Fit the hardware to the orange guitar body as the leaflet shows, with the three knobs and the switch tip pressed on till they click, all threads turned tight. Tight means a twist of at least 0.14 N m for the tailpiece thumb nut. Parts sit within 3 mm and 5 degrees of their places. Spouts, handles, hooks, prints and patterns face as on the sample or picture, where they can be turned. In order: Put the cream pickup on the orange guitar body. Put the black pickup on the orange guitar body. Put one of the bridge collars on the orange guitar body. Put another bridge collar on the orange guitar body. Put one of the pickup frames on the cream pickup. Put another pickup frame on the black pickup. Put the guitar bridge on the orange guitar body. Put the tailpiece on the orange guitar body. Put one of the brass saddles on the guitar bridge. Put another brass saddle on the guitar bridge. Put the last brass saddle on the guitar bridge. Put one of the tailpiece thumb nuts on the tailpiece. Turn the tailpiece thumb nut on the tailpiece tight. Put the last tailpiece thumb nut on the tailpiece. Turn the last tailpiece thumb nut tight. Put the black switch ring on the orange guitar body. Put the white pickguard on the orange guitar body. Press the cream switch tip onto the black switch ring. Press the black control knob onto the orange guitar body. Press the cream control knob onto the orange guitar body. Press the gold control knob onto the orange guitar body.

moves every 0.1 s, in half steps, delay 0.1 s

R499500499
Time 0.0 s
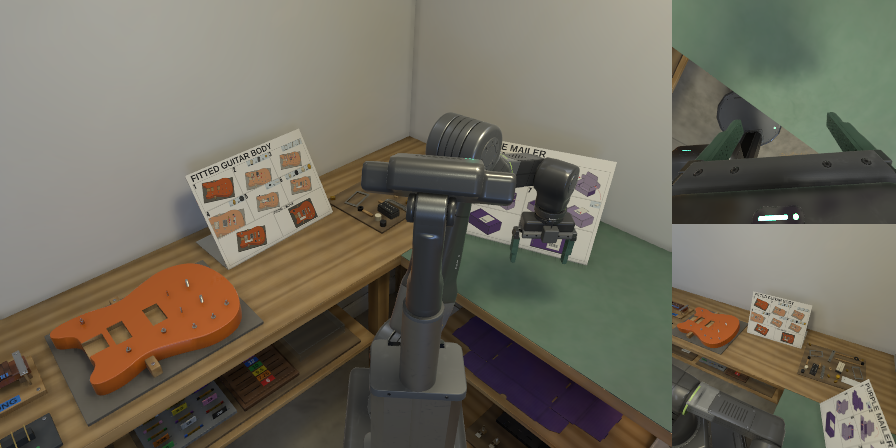C536 R616711495500600500600500491110e551606448

B504500504
B515499516
B529499532
B542499546
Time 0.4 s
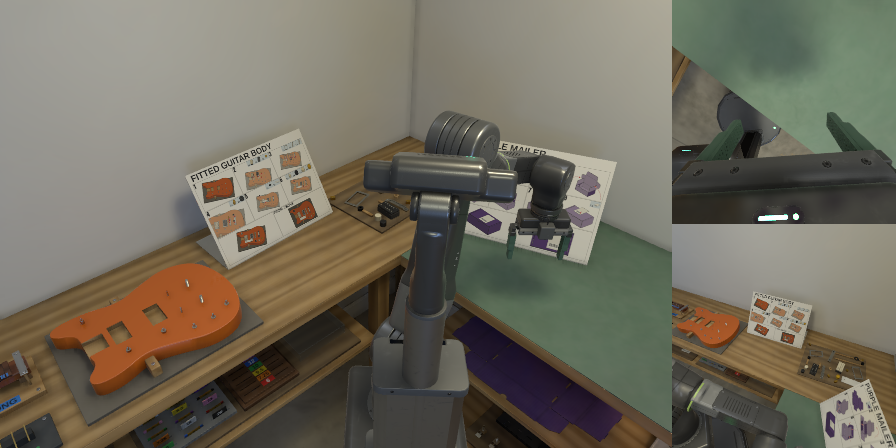C536 R614711501500600500600500494110e551606451

B552500556
B558500563
R496498501 B559500565
B557500564
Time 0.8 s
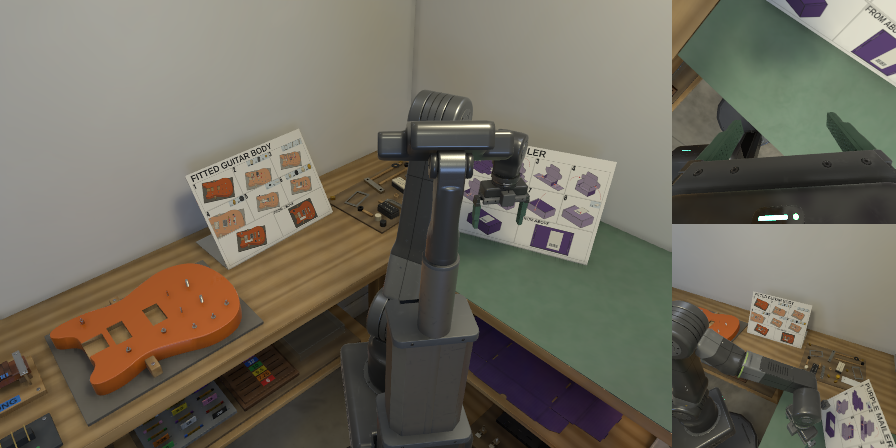C536 R598711539500600500599500512110e545607476

B552500558
B544500548
B532499535
B517499520
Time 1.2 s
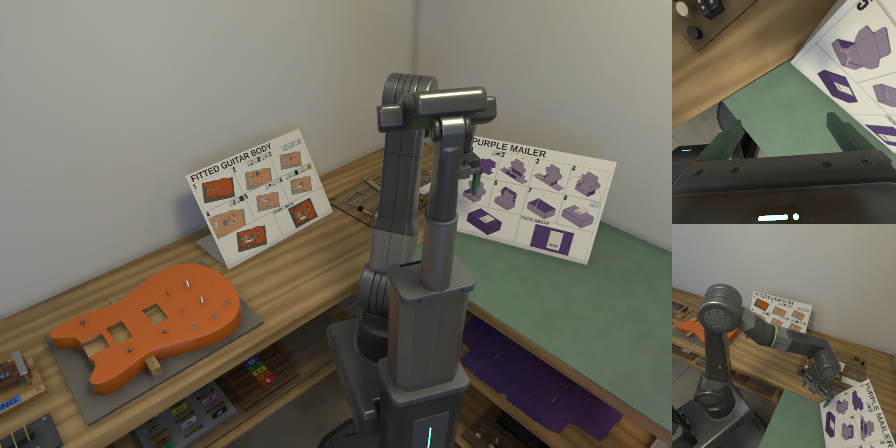C536 R576711570500600500596500528110e534606501

hold
hold
hold
hold
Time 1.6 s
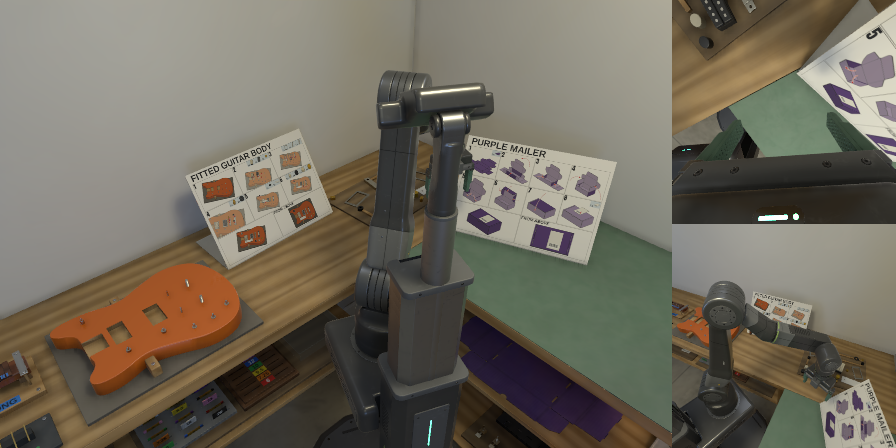C536 R574711573500600500595500530110e532606505

hold
hold
hold
R494496506500498500500
R490494518500496500500
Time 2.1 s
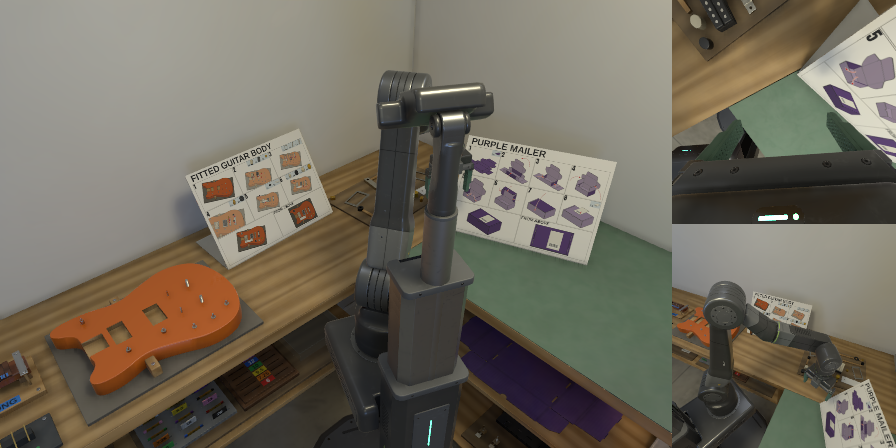C536 R574711573500600500595500530110e532606505

R478488543500492500500
R466482569500488500500
R459478584500486500500
R456478587500484500500
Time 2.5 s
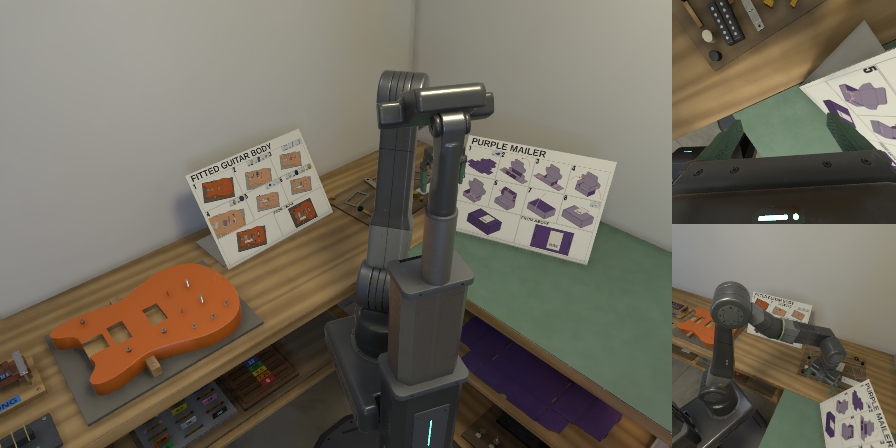C536 R569709583500600500593500536110e531608510

R456476587501484499500
R457476588503484500500
R457476588501484501500
R457476588500484500500
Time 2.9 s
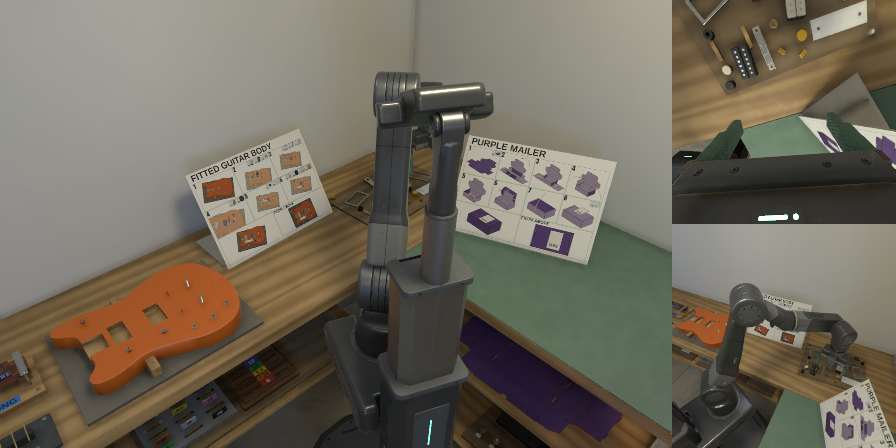C536 R560704602500600500588500547110e529613522

R454476588500484500500
R456478587501484501500
R460478583503484500500
R463480574501486499500
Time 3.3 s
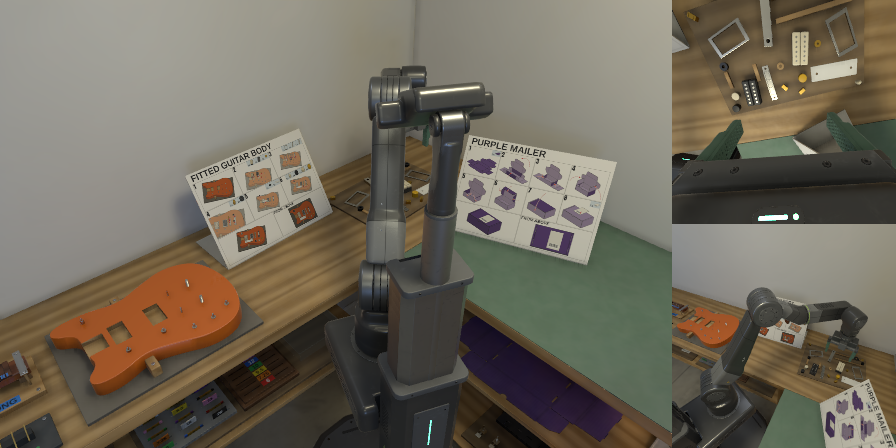C536 R551699622500600499582500557110e526621536

R474484550500490500500
R485492525
R496494507
hold
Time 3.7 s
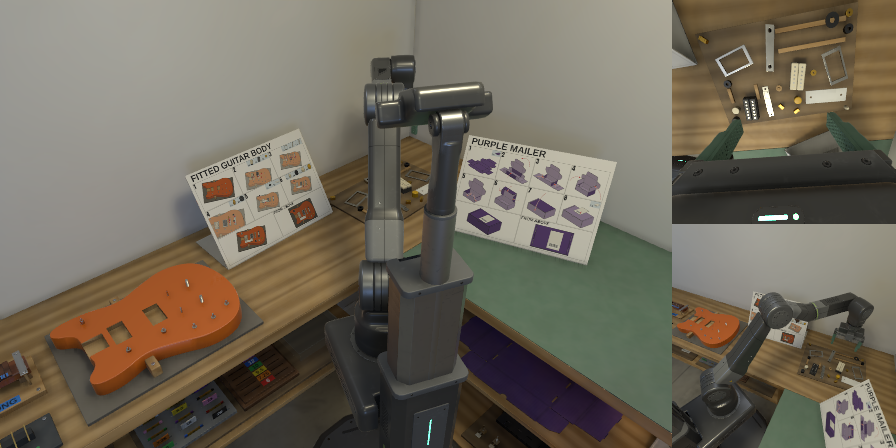C536 R545696635500600499577500563110e524628545

hold
hold
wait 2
R497496494
hold
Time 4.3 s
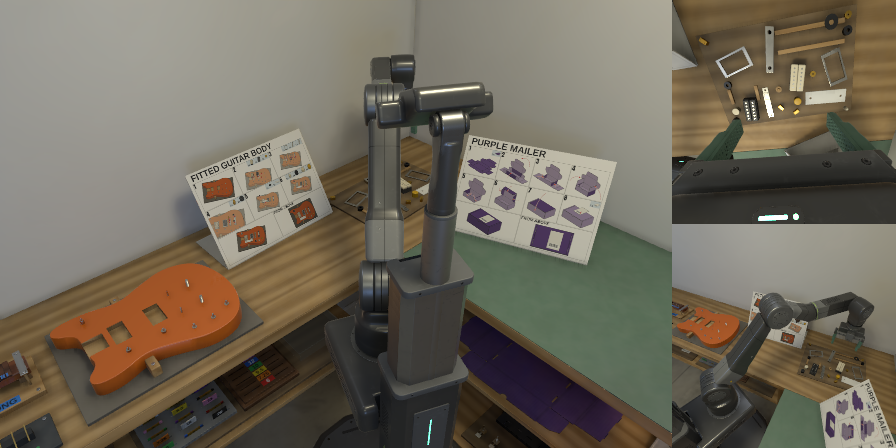C536 R545696635500600500578500563110e524628545

hold
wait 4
R500498497501498499460
R500498497501498499460
R499498496500500500460
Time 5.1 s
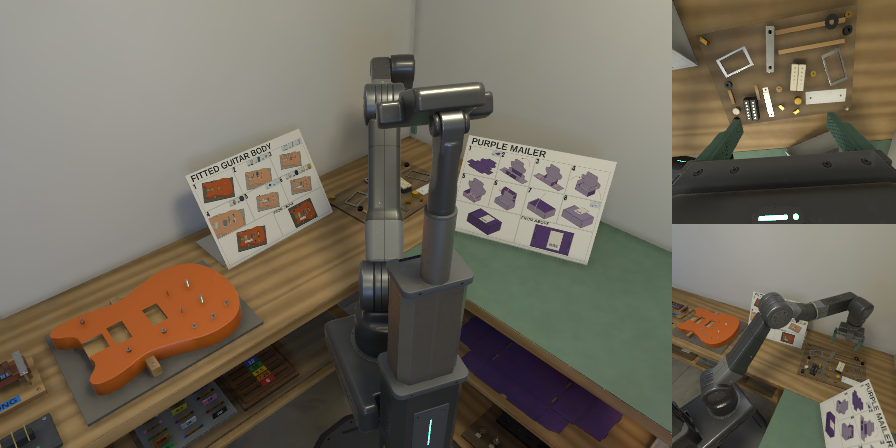C536 R545696635501600500577500564110e524627545

hold
hold
R499498499500500500460
R499498499500500500474
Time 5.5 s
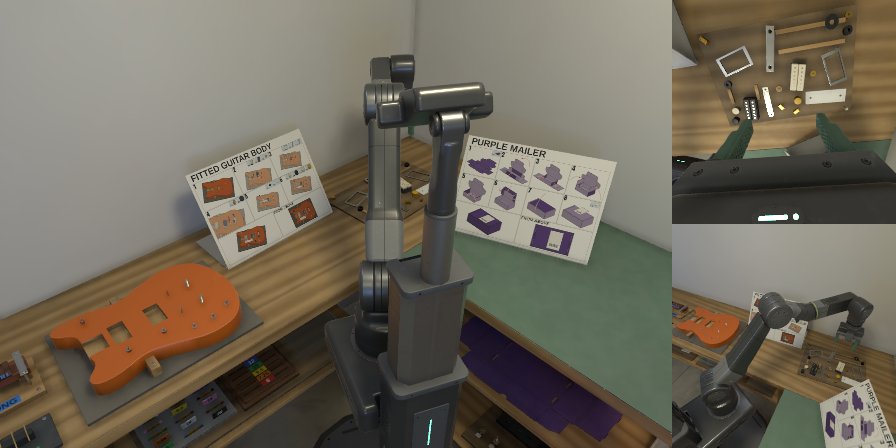C536 R545696634500600500577500564072e524627544

hold
hold
hold
hold
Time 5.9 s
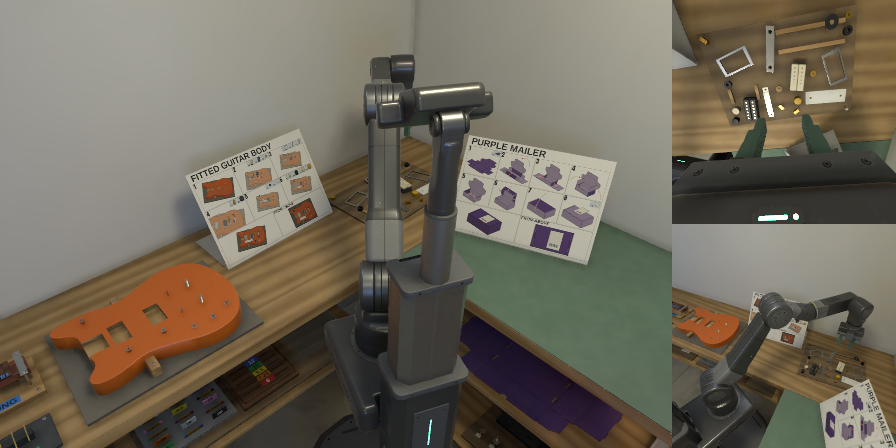C536 R545696635500600500577500564046e524627545

hold
B504499505
B515495519
B528491534
R499502504500500500500 B534490541
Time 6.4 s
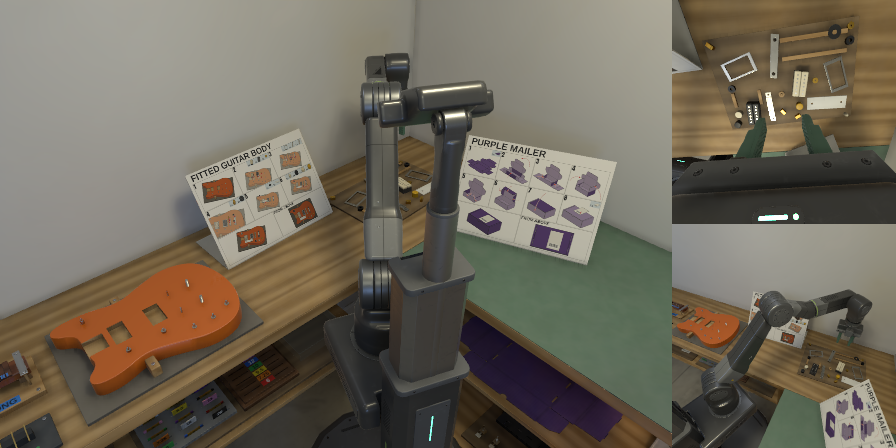C536 R541695637500600500576500565046e522628547

B528492534
B514496517
R500492489
hold
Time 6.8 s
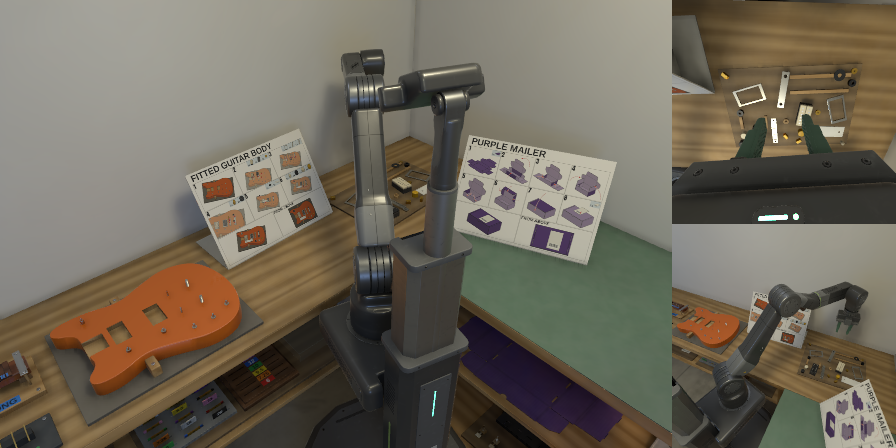C536 R523696651500600500569500572046e513627558

hold
hold
hold
hold
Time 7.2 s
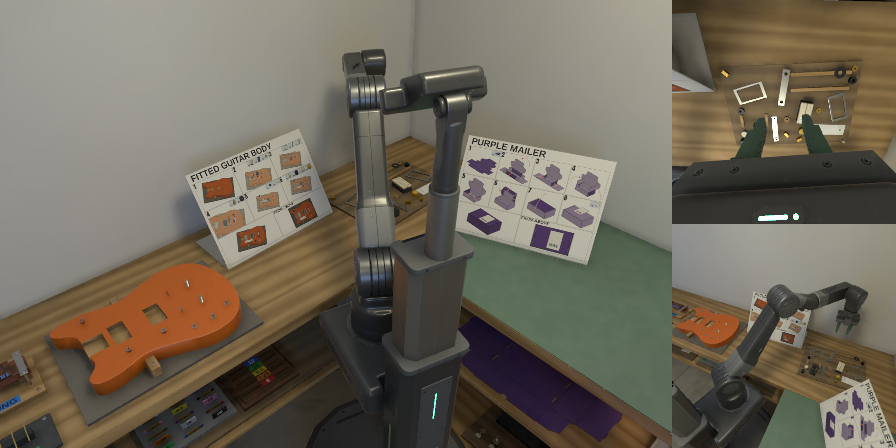C536 R524696650500600500569500572046e514627558

hold
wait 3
R503506497
R510516496500504500500
R521534493500508500500
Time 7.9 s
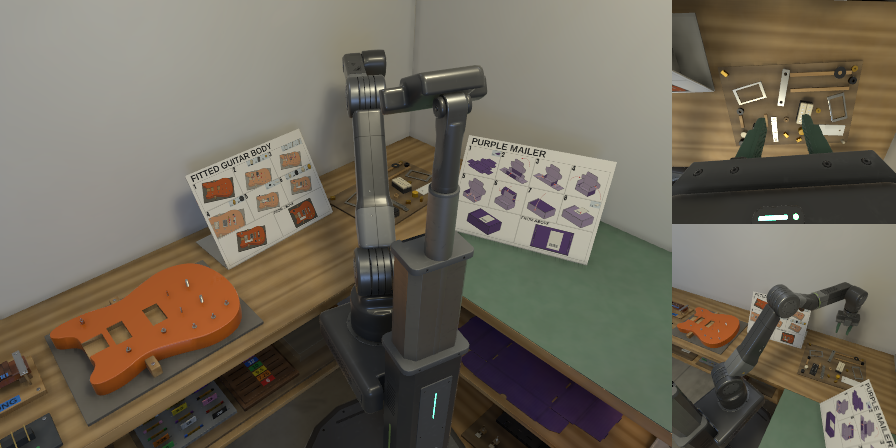C536 R524697650500600500570500572046e514627558

R531552492500510500500
R538564491500512500500
R541568491500512500500
R541568491500512500500
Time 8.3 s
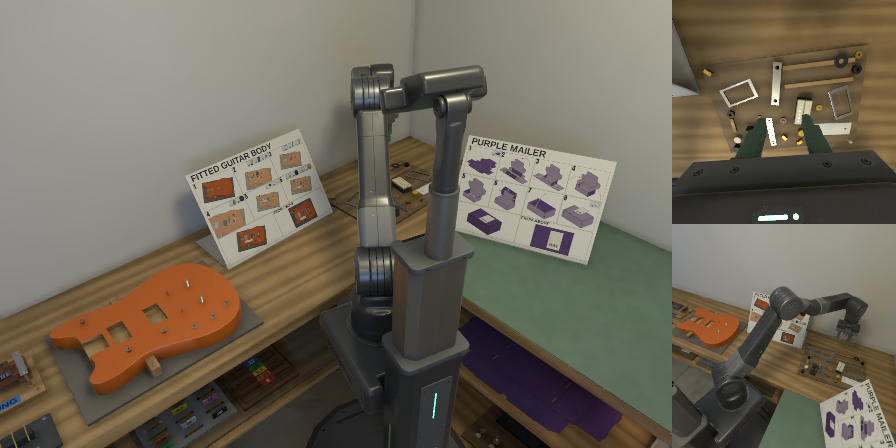C536 R532709649500600500575500566046e516628559

R541566491501512499500
R541566491501512499500
R541566491500512500500
R538564491500512500500
